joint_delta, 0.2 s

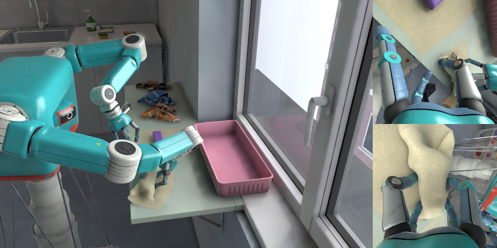R joints 72 23 -71 59 112 -105 -77, 405 -92 34, -69 8 -72, -42 76 49, 62, tips 0 -45 122, 31 0 124, 0 30 124, -45 0 122. L joints 98 31 -92 131 -117 82 139, 340 49 95, 40 -3 -92, 89 26 38, 21, tips 0 18 123, 92 0 112, 0 -17 123, -97 0 108. Torso joints 381. Base. Camera 465 -1093 768, 7 88 -47, 100 -8 -1

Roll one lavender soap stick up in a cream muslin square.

R499498496495500502496485t500502500i497500499m500496499r502500500 L507404461472430540525501t500500500i502500498m500499501r500500500 T503 B500500500
